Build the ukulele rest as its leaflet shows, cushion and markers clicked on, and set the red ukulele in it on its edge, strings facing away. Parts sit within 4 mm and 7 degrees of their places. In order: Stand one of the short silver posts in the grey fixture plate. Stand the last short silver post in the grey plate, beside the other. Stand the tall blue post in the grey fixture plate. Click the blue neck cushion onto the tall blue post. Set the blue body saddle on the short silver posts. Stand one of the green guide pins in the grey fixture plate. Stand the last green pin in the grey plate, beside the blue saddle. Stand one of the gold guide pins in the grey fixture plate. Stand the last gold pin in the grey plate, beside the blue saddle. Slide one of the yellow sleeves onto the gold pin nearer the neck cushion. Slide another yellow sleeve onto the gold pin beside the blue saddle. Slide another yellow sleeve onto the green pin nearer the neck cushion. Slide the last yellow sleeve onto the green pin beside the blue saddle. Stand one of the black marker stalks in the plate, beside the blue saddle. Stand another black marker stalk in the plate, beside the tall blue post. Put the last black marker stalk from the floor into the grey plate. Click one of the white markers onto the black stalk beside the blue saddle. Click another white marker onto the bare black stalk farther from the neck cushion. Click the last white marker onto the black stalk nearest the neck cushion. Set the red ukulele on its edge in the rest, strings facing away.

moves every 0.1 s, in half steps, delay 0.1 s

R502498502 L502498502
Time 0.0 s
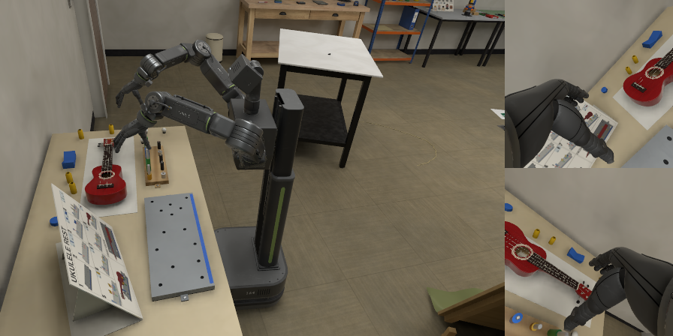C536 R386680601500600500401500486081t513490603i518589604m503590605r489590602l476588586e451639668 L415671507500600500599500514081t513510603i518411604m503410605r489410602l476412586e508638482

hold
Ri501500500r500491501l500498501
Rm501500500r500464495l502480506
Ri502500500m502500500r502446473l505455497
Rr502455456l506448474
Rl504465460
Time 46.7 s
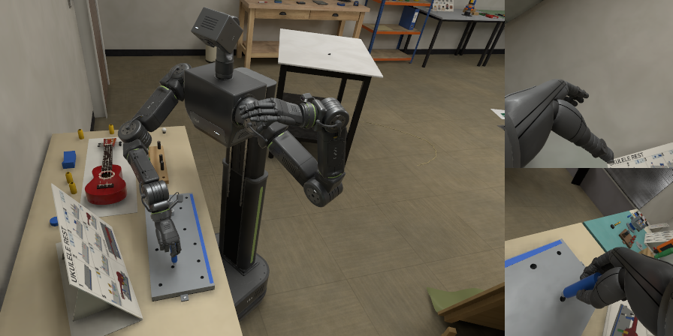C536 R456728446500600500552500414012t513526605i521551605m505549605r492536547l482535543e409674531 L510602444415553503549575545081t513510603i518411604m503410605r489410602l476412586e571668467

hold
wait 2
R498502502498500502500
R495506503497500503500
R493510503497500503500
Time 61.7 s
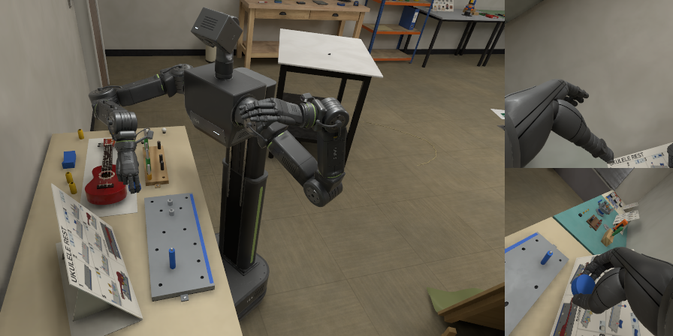C536 R426683469499600501531501405029t515518604i520559605m505559605r491536547l482535543e379654553 L510602444415553503549575545081t513510603i518411604m503410605r489410602l476412586e571668467

R604528426498478500500
R598542425498480500500t501536485
R586562431498482500500e581520429
R572580442498484500500e567508447
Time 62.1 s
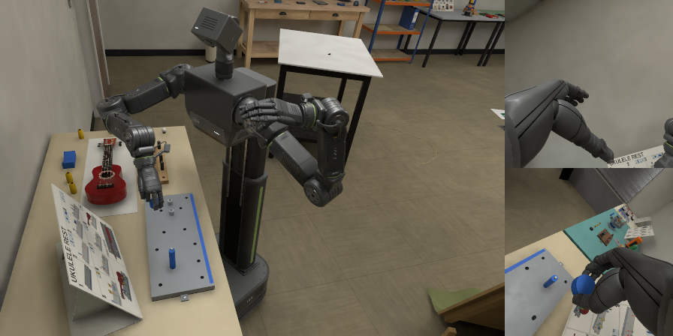C536 R445688455499600501544501410029t515518604i520559605m505559605r491536547l482535543e392656536 L510602444415553503549575545081t513510603i518411604m503410605r489410602l476412586e571668467

R547598461e548512467
R523608478496494499500e534528483
R508604493
R500592502
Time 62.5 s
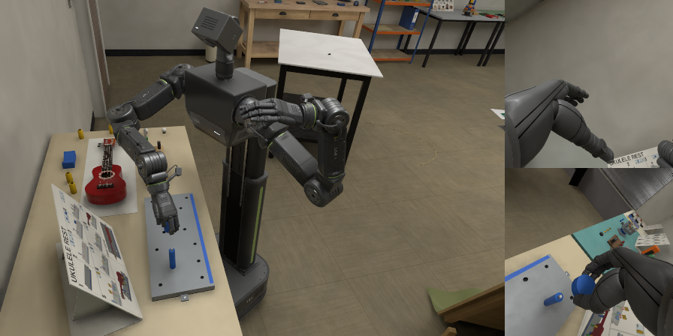C536 R456704447499600501551501414029t514518604i520559605m505559605r491536547l482535543e402658529 L510602444415553503549575545081t513510603i518411604m503410605r489410602l476412586e571668467

R497570503
R497550503
R499528504
hold
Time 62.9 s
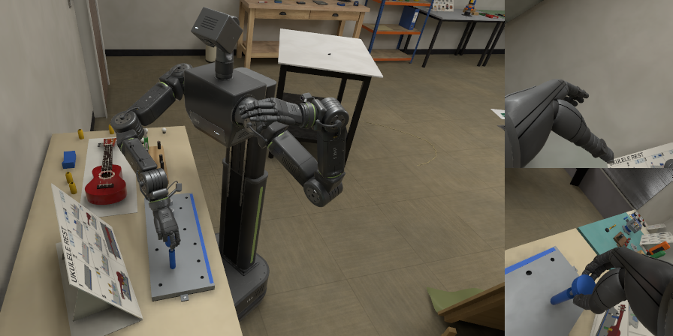C536 R456717447500600500551500414029t514518604i520559605m505559605r491536547l482535543e405665530 L510602444415553503549575545081t513510603i518411604m503410605r489410602l476412586e571668467

hold
hold
hold
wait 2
R497498503t501536485m500481492
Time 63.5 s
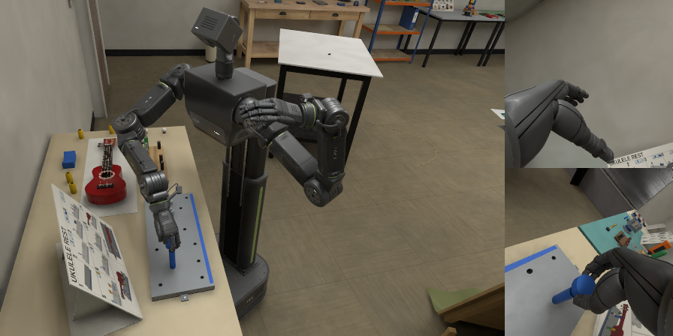C536 R456719447500600500551500414029t514517604i521559605m505560606r491536547l482535543e405666530 L510602444415553503549575545081t513510603i518411604m503410605r489410602l476412586e571668467

hold
hold
hold
hold
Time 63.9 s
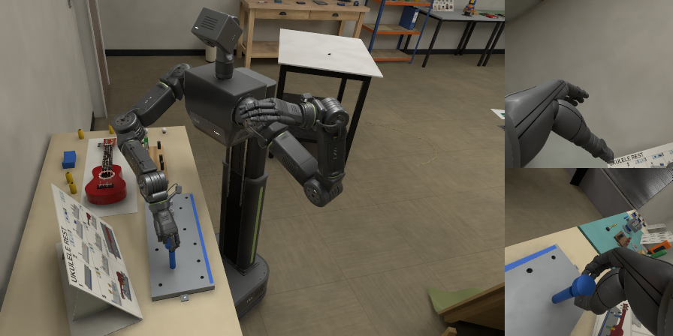C536 R455719447500600500551500414030t512517604i521559605m506560606r491536547l482535543e405666530 L510602444415553503549575545081t513510603i518411604m503410605r489410602l476412586e571668467

R502502502
R503508503502500502500
R503510503
R503512503501500504500t505536485m498480491
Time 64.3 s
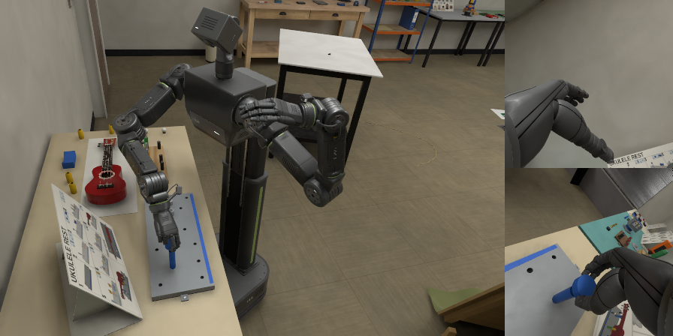C536 R455720447499600500551501414030t511517604i521559605m506561606r491536547l482535543e405666530 L510602444415553503549575545081t513510603i518411604m503410605r489410602l476412586e571668467

R502510502
R502510502
R501510504
R501512504
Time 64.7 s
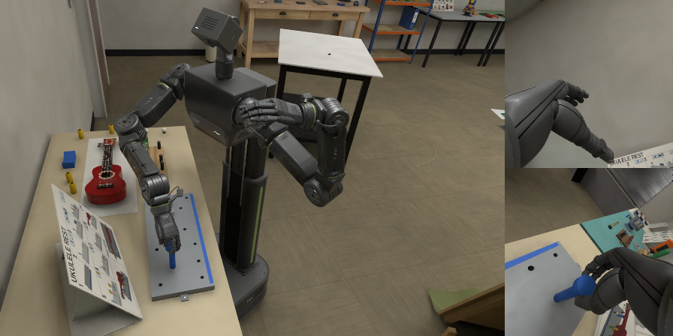C536 R456722446498600501551502414029t512517604i520559605m504560605r491536547l482535543e406667530 L510602444415553503549575545081t513510603i518411604m503410605r489410602l476412586e571668467

R499512504
R500510502
R500510502
R502510502
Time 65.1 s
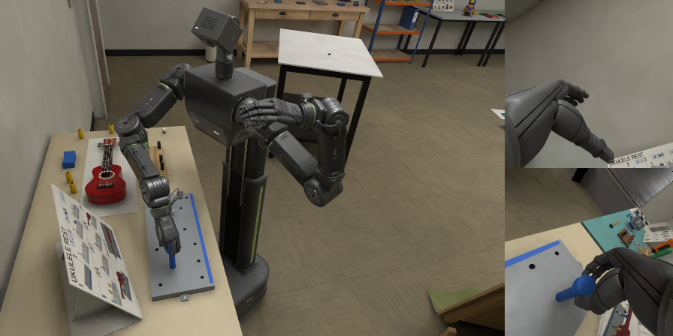C536 R456724447498600501551502414029t512517604i520559605m503560605r491536547l482535543e407668530 L510602444415553503549575545081t513510603i518411604m503410605r489410602l476412586e571668467

R501512504t505536485
R499514504
hold
hold
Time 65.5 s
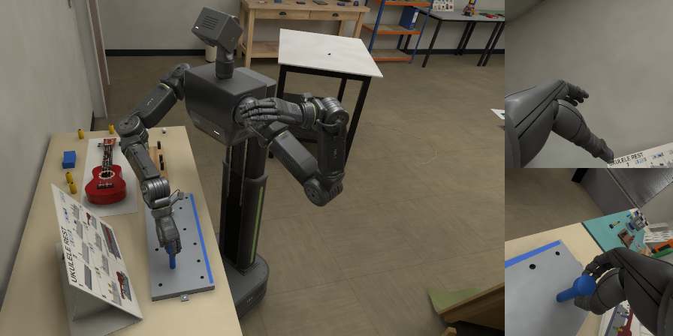C536 R456725447498600500551501414029t512517604i520558605m503560605r491536547l482535543e407669530 L510602445415553503549575545081t513510603i518411604m503410605r489410602l476412586e571668467

R497508503t504529491i498486497m501485495
R497504503t501510498i499495499m501495499
R497500503t500499500i500501500m500501500
R499496504i500501500
R499494504t500499500i500502500m499502500
R499490504t500499500i500502500m500502500
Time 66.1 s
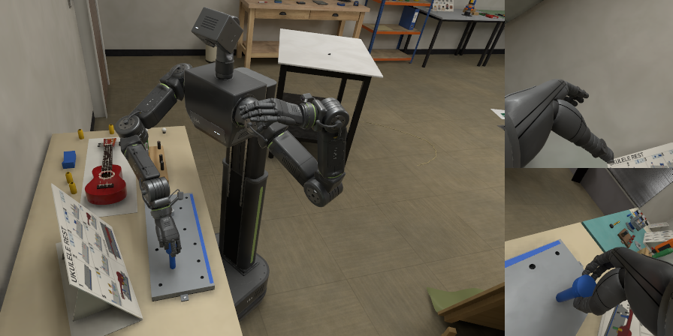C536 R456725446498600501551502414034t512514604i521560605m504561605r491536547l482535543e407669530 L510602444415553503549575545081t513510603i518411604m503410605r489410602l476412586e571668467

R499476504t500495499i500506500m500506500r500499501l500500501
R496460507t500490499i500511500m501511500r500500503l500499503
R483456521500506500500t500487500i500515500m501515500r500498505e469474510
R465462540500514500500i499512500r500499503l501498504
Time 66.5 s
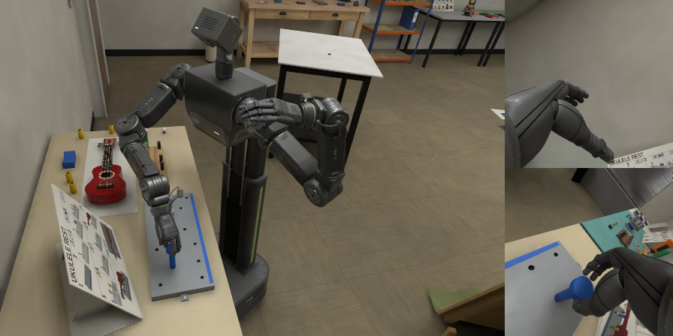C536 R456722447498600501551502414044t512510604i521566605m504567605r492536548l482535544e406667530 L510602444415553503549575545081t513510603i518411604m503410605r489410602l476412586e571668467

R440470563500522500500m501506500r500498504l500500503
R421478581500528498500t500499500m501501500
R408484595500532498500r500499503l500500501
R405490600500534498500l500500501
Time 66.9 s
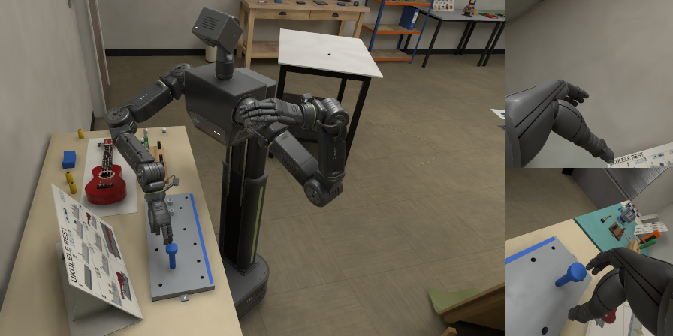C536 R447716455498600500541501409065t512500604i520578605m505578605r492534553l482534548e394665538 L510602444415553503549575545081t513510603i518411604m503410605r489410602l476412586e571668467

R403494600502534500500e427496601
R405498600502534500500l500500501e435494605
R403500600502534500500
R405500602502536500500l501499501
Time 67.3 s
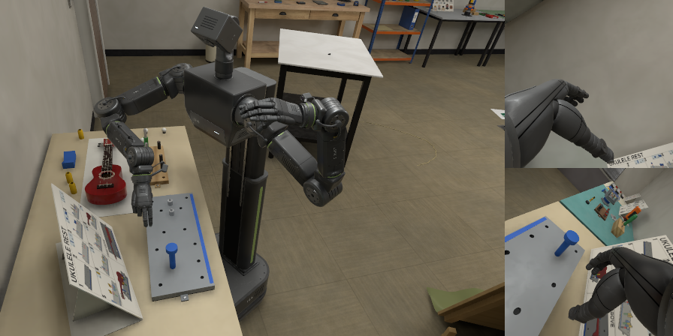C536 R430714472498600500521501402064t512501604i520578605m505578605r492533555l482534549e381665556 L510602444415553503549575545081t513510603i518411604m503410605r489410602l476412586e571668467

R403502602502536500500
R403502602502534500500
R403504602502534498500e476484622
R403504602500534500500e484478621
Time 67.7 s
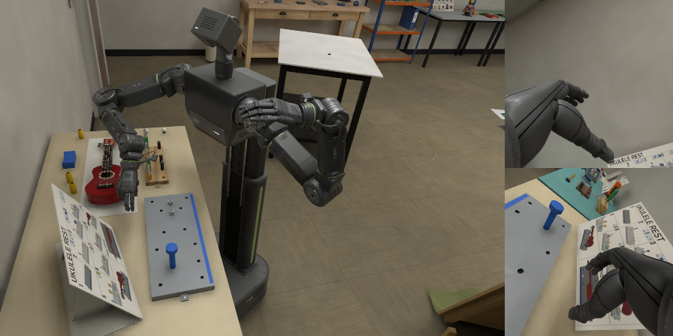C536 R413715490499600501500501400064t512501604i520578605m505578605r492533555l482533550e373664577 L510602444415553503549575545081t513510603i518411604m503410605r489410602l476412586e571668467

R403506602500536500500e493476619
R403508602502536500500e500472616
R403508600502536500500
R403508600502534500500
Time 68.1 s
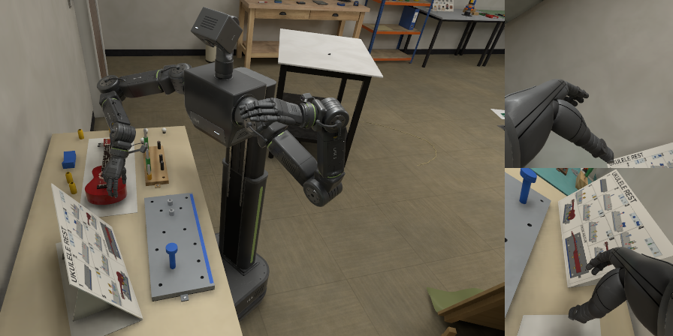C536 R396715507499600500479500402064t512501604i520578605m505578605r492533555l482533550e371660598 L510602444415553503549575545081t513510603i518411604m503410605r489410602l476412586e571668467

R405508600500534500500
R405510600500534500500
R405510600500534500500
R403512600500534500500
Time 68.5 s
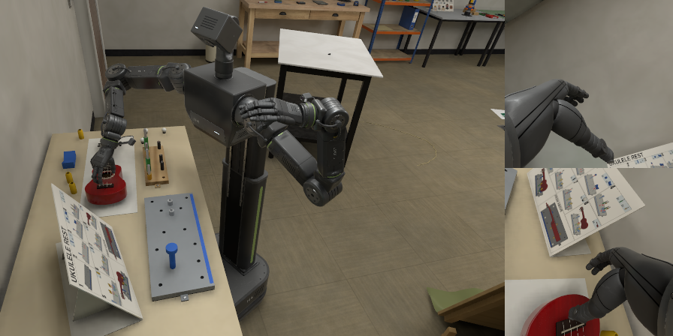C536 R378717524500600501459500409064t512501604i520578605m505578605r492533555l482533550e374655617 L510602444415553503549575545081t513510603i518411604m503410605r489410602l476412586e571668467

R405512598500536500500
R403512598500536500500
R405514598502534500500
R405514598502534502500
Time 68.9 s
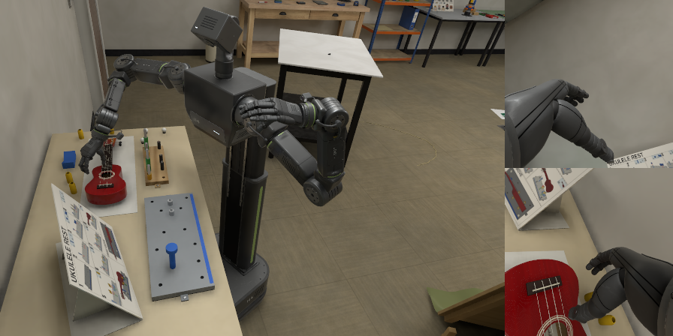C536 R361719541500600500440500420064t512501604i520578605m505578605r492533555l482533550e380649631 L510602445415553503549575545081t513510603i518411604m503410605r489410602l476412586e571668467

R407516599500534502500
R407518599500534502500
R407520599500534500500
R405522598500534500500
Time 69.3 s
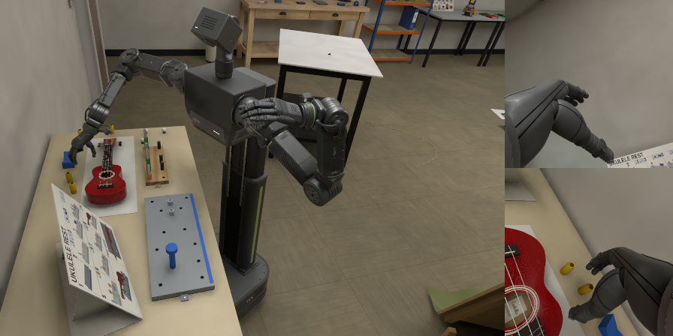C536 R344722558500600500425500434064t512501604i520578605m505578605r492533555l482533550e384645637 L509602445415553503549575545081t513510603i518411604m503410605r489410602l476412586e571668467

R406526596500534500500
R408530595502534502500
R411534591502534502500
R416538588500532502500
